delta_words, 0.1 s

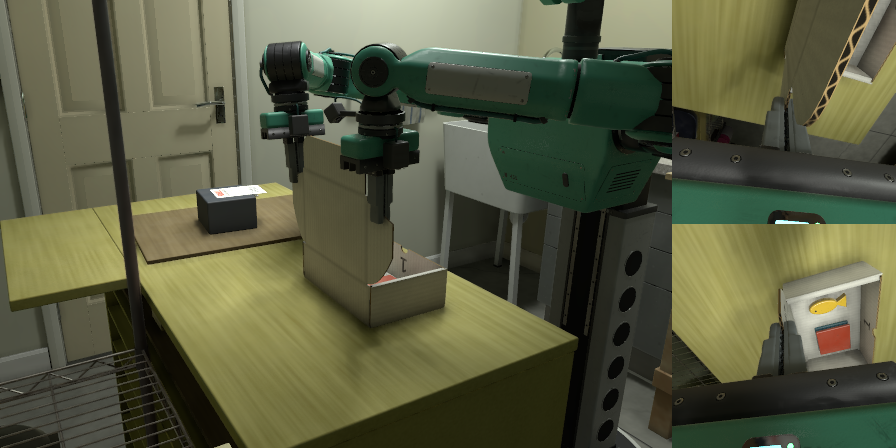R -75 265 1081, 7 99 -12, 91 -1 41, 2. L 65 263 832, 2 100 0, 82 -2 58, 2. Base. Camera 463, 0 32 95, 100 0 0

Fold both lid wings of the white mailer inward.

R right 12 up 1 away 3 cw 16 close 2 L right 7 up 1 away 8 ccw 16 close 2 B500500500
